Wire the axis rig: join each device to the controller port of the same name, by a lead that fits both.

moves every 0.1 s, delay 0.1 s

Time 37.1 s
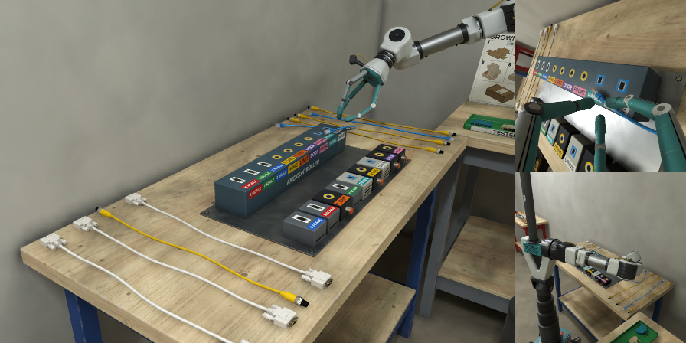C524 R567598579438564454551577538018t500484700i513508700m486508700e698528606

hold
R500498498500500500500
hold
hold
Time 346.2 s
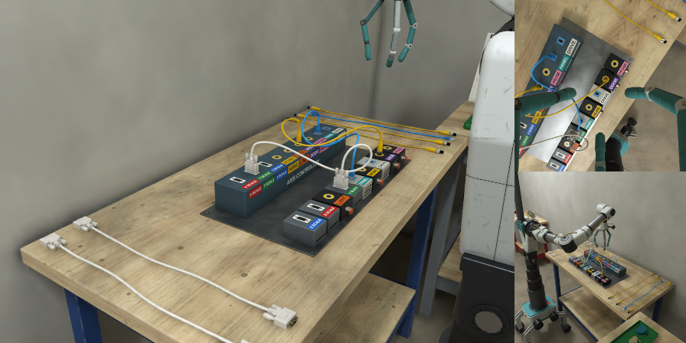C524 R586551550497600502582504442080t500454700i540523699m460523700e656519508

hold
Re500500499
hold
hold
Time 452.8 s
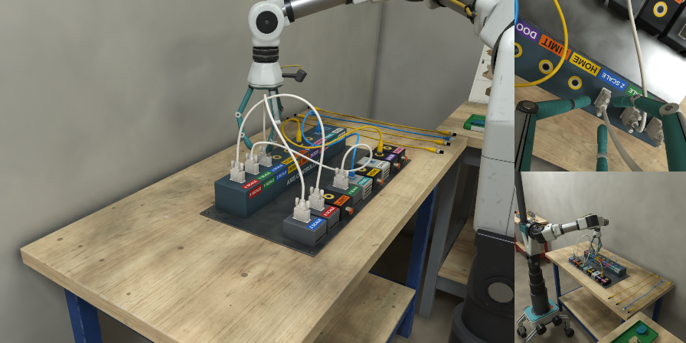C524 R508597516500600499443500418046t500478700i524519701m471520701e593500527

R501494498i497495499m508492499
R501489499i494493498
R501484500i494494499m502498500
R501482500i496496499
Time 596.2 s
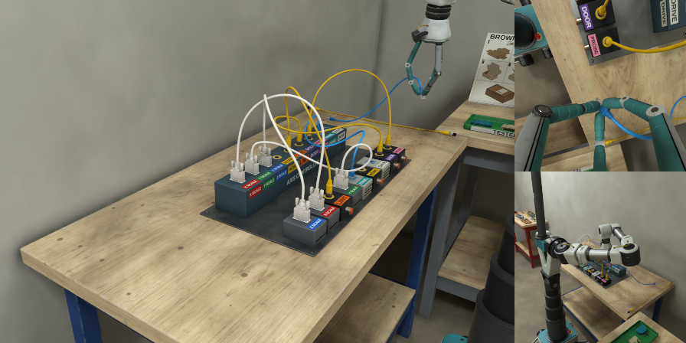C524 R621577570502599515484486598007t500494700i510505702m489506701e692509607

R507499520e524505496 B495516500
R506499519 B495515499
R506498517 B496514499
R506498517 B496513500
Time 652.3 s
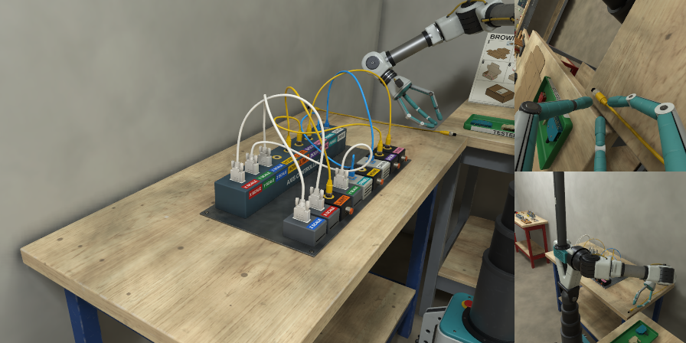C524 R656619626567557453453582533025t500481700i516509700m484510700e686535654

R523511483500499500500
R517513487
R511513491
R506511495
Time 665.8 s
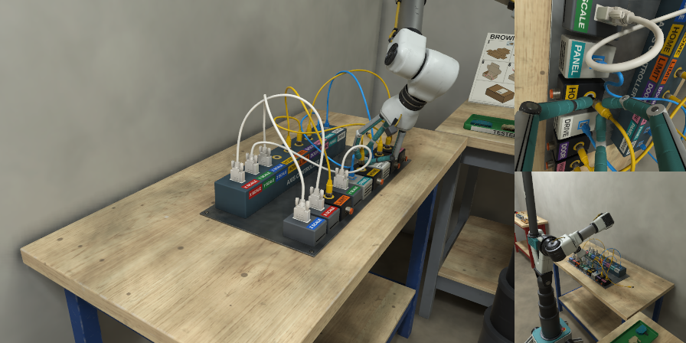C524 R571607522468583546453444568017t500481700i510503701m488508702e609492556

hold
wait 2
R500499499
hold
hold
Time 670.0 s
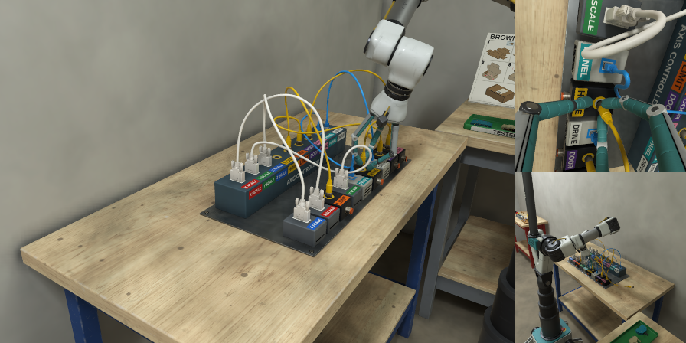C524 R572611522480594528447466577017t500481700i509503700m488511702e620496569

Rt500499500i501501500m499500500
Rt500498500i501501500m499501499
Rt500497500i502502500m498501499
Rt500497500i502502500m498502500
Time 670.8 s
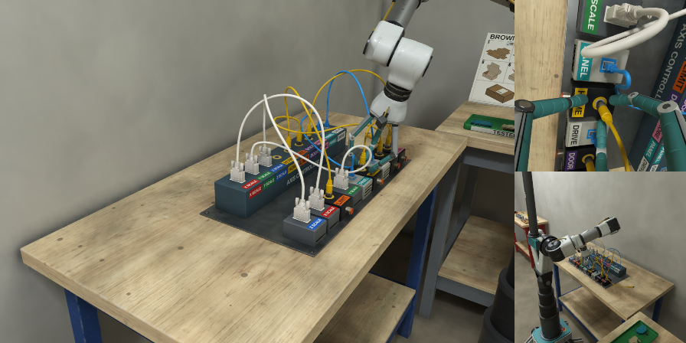C524 R572611522480594528446466577036t500474699i521511699m480513700e620496569

Rt500503500
hold
Rt500501500
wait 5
R500498499499500499500
R499495501496500497500
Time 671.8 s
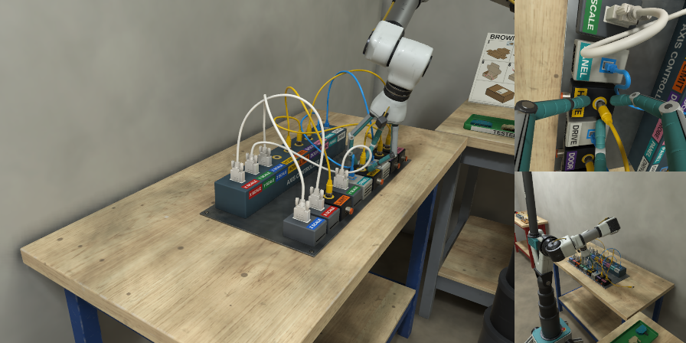C524 R572611522480594528446466577033t500477699i520511699m480512700e620496569

R497492503492500494500
R496489506488500492500
R495487507485500490500
R495486508484500489500
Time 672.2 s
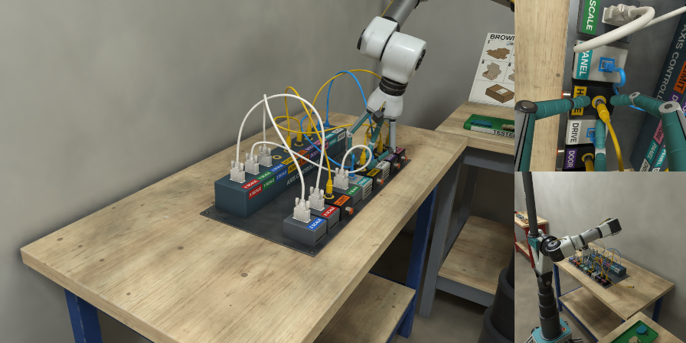C524 R572610523485596522445474579033t500477699i520511699m480512700e624497573

R494486507484500490500e524513519
R495488506486500491500e519512515
R496491504490500493500
R498494502
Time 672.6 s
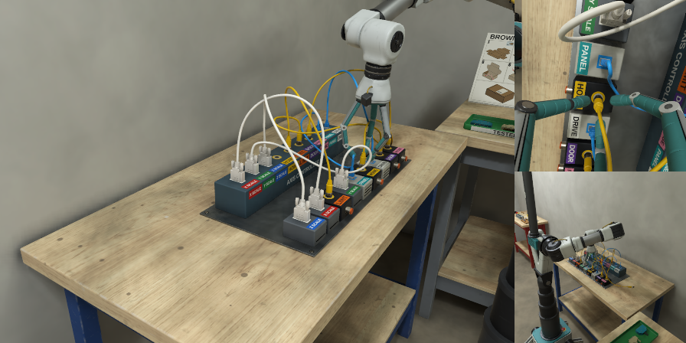C524 R571606524496600505443493582033t500477699i520511699m480512700e632500579

hold
hold
hold
hold
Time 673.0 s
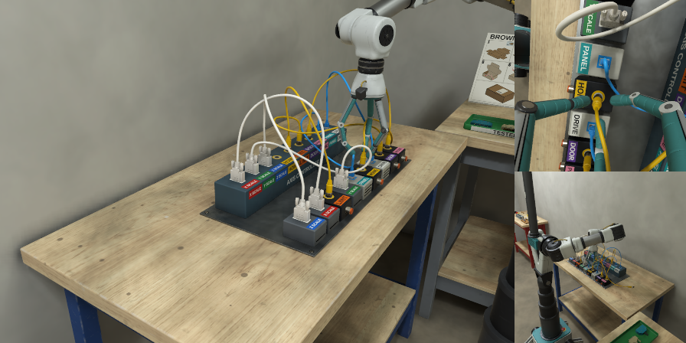C524 R571605525500600500443500582033t500477699i520511699m480512700e633502580

hold
Rm501499499
R501499498t500506500i495497500m506497499
R502499497t500511500i490495500m510494500
R503499496t500511500i490495500m509495500
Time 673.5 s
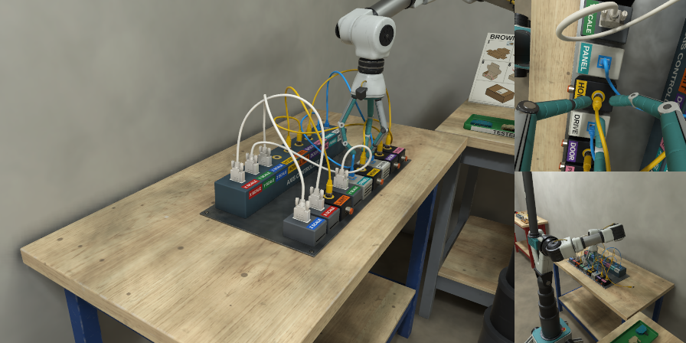C524 R571605525500600500443500582025t500481699i517510699m484509699e633502580

R503499496t500504499i495497499m505497499
R502499496t500517494i480488491m520488491
Rt500529487i465480481m535480481
R501499498t500532485i463478477m538478477
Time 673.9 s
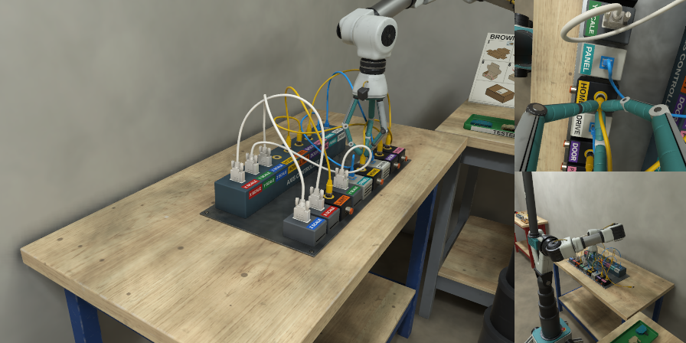C524 R571605524500600500443500582003t500492698i506504697m493504697e633502580

R501500498t500525488i469481482m532482482
Rt500520492i476485488m526485487
Rt500515495i482489492m519489492
Rt500509497i489492495m513493495
Rt500504499i495496498m506496498
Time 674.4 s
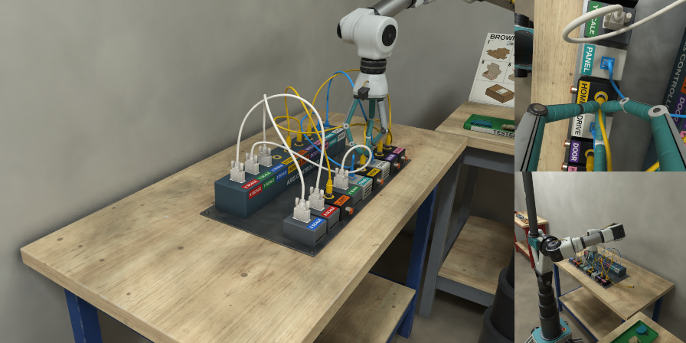C524 R572605524500600500443500582002t500492698i505504697m494504698e633501580

Rt500503499i496497499m505497498
Ri496497499
hold
R500501498
R499502498
R499505498
R499508498t500505499i494496498m507496498
R499511499t500507498i493495497m508495497
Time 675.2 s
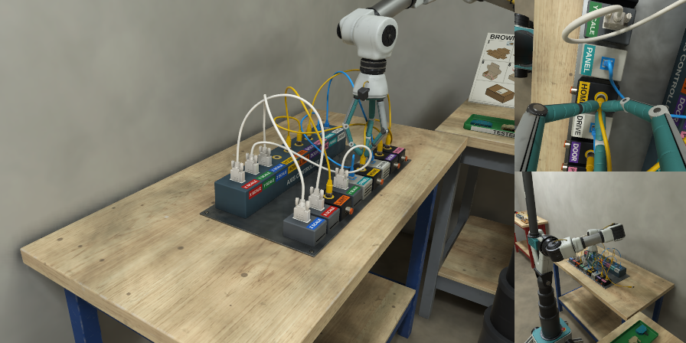C524 R571605524500600500443500582004t500491698i506505698m493504698e633502580

R500514499t500508498i492494497m509494497
R500515499t500509497i490493496m510494496
R501517499t500510497i489493496m511493496
R501516499t500511496i488492495m513492495
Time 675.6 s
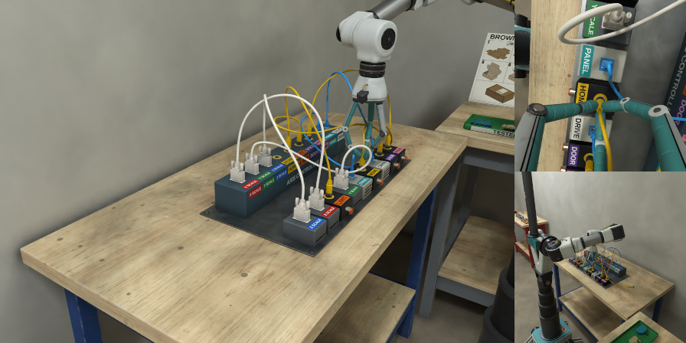C524 R571607523500600501443499582003t500491698i506505698m494504697e632503580

R501516499t500512496i486491494m514491495
R501516499t500513496i485490494m515490495
R501516499t500513495i484489492m516489494
Rt500514495i482488492m518489494
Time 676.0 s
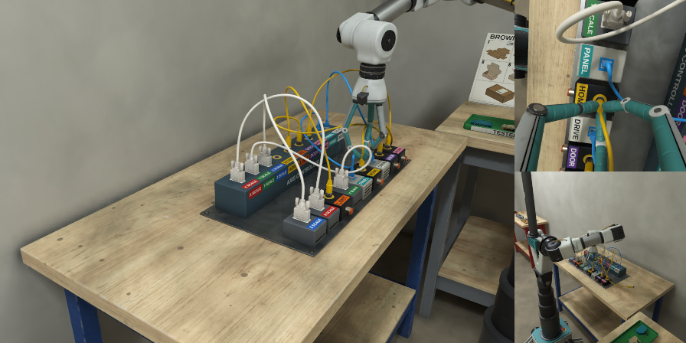C524 R571607524499600501443499582003t500492697i506505697m494505696e632504580

Rt500515495m519488493
Rt500516494i480487490m520487492
Rt500517494i479486490m521486492
hold
R501512498t500510497i486490494m514491496
R501508499t500496501i501499500m499500501
R500505499t500487502i512505502m488506503
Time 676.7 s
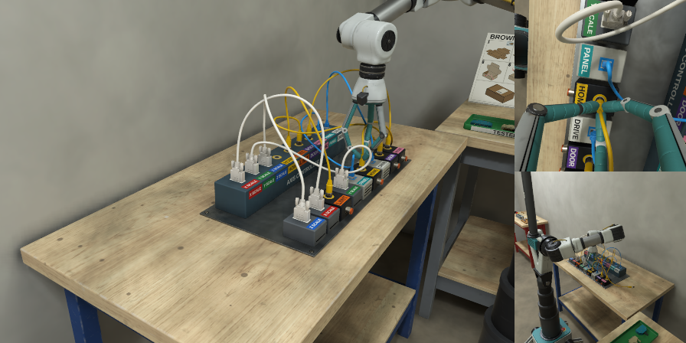C524 R571608524499600501443499582003t500492697i506505697m494505696e632504580

R500502499t500485503i514507503m486507504
Rt500487502i514507502m484509505
R501499498t500496501i504502501m487507505
R501495498t500501500m494503502
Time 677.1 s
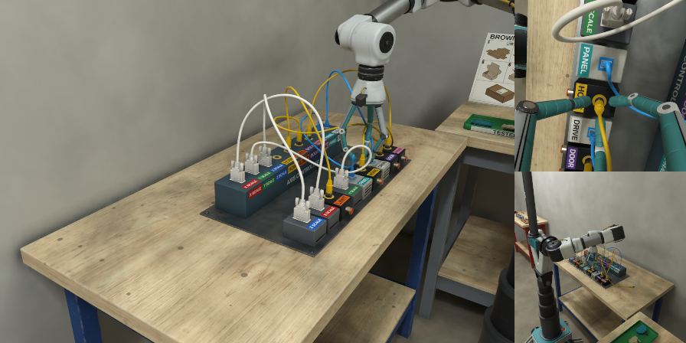C524 R571609524500600501443500582032t500477700i520511700m481511699e631504580

R502494498
R502492498
R502491498m501500500
R501492498m502499499
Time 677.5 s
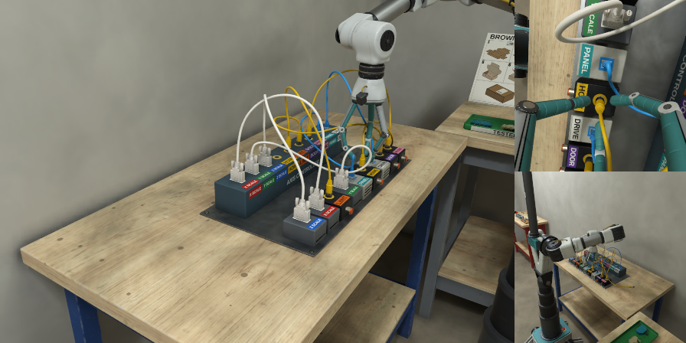C524 R571607524500600500443500582036t500477700i520511700m476514701e632503580

Rm503499499
Rm503499499
Rm503499499
hold
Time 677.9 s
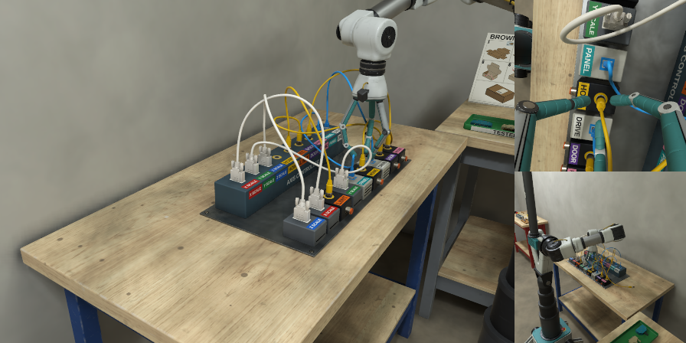C524 R571606524500600500443500582034t500478700i520511700m479512700e632503580

hold
Rt500495500i504503500m496502500
Rt500489500i509505500m491505500
Rt500485500i513507500m487508500
Rt500484500i515508500m485509500
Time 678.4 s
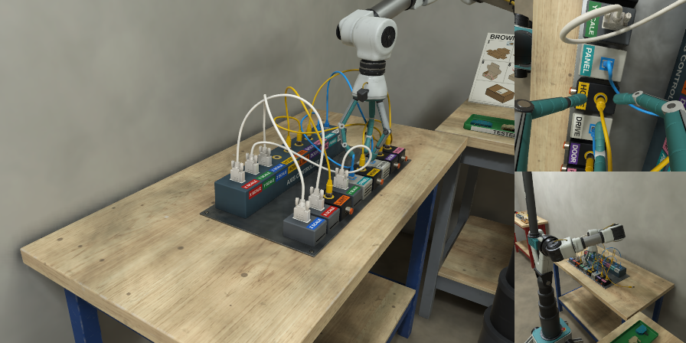C524 R571605524500600500443500582048t500469700i526515700m474515699e633503580

Rt500488500i512507500m485509500
Rm488507500
Rm492505500
hold
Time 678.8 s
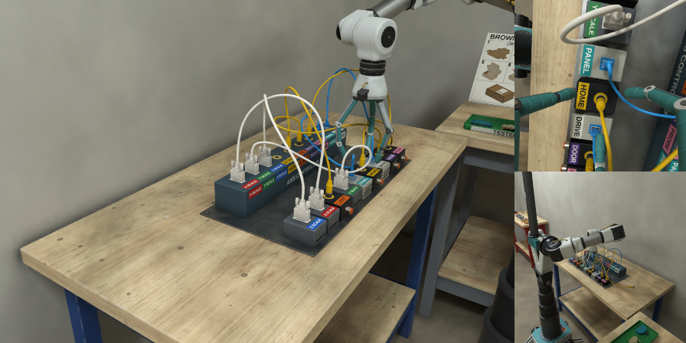C524 R571606524500600500443500582081t500454700i540523700m458524700e633503580

R500497499t500499500
R500493499e504495501
R500485499m500500499e506491501
R501476499e508488501
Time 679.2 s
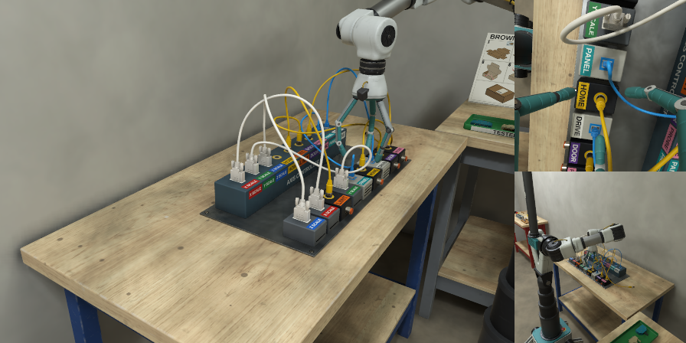C524 R571605524500600500443500582083t500454700i540523700m456525700e633502580

R501468498m501500500e510485501
R501463498499500500500e512484501
R500460499m502499501
R500459499499500499500m502499500
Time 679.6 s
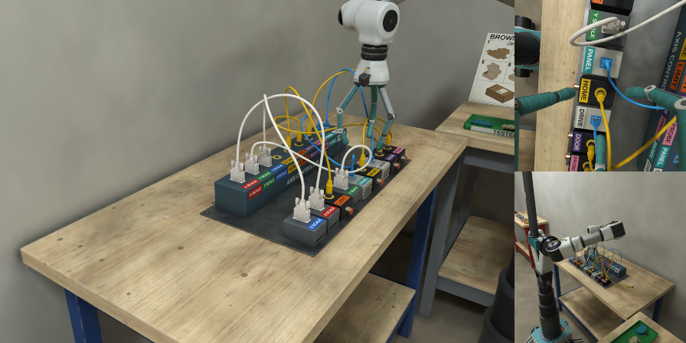C524 R571595524500600500443500582082t500454700i540523700m457525699e635498580

R500458499499500499500m502499500
R500458498
R500457498499501499500
R500458498499501499500
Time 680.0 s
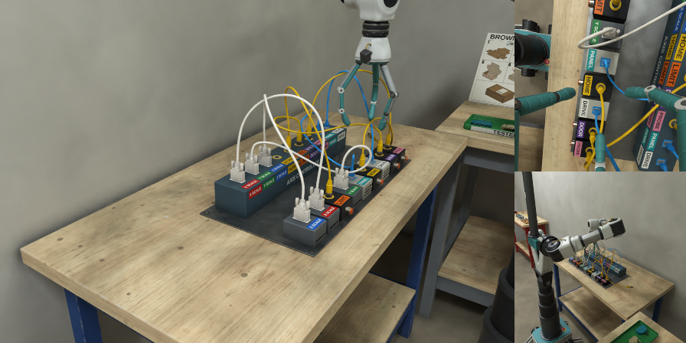C524 R571583524500600499443501582081t500454700i540523700m459524699e638493579

R500457499499501499500e509484497
R500457499e509484497
R500454499499500499500e509483496
R501450498e509482495
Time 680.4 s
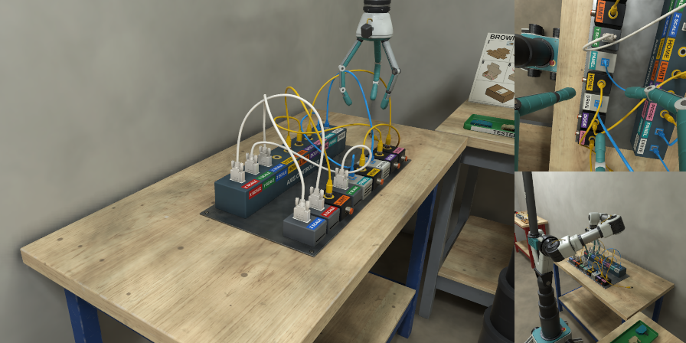C524 R571570524501600498444503583081t500454700i540523700m459524699e641488578

R500449498e508481494
R500453498
R500464498
R501478498
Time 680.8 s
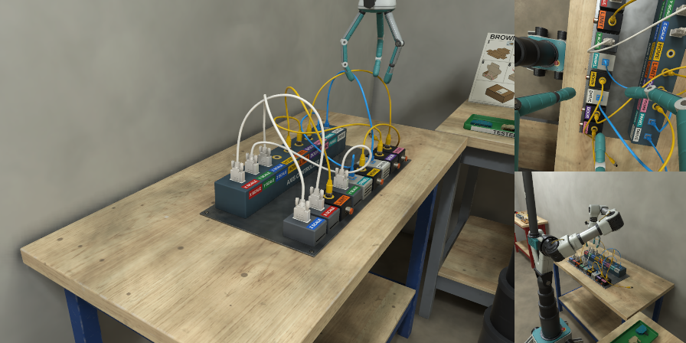C524 R571555524502600497444503583081t500454700i540523700m459524699e643482576

hold
hold
hold
hold
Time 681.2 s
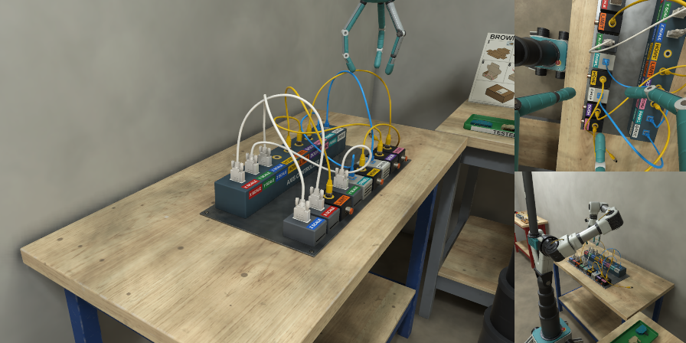C524 R571551524502600497444504583081t500454700i540523700m459524699e643480576

hold
hold
R499499498
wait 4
R502499503499504499500t500506500i495497500m505497500
R504499509498510499500t500511500i490494500m510494500
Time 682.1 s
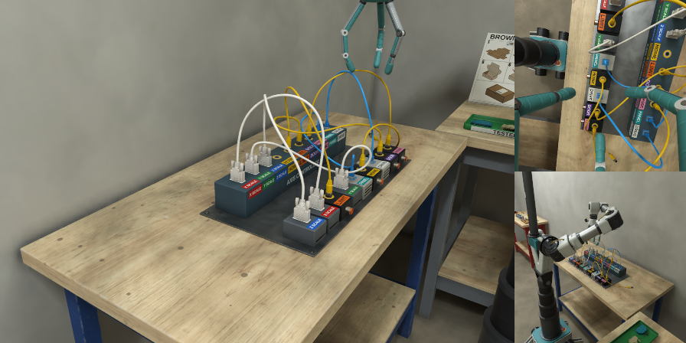C524 R571551523502600497444504583081t500454700i540523700m459524699e643480575

R508499519496518498500t500512500i489494500m510494500
R512499528494526497500t500512500i489494500m510494500
R516499535492531497500t500513500i489494500m510494500e537512519
R517499539491535497500t500513500i489493500m511494500e542513519
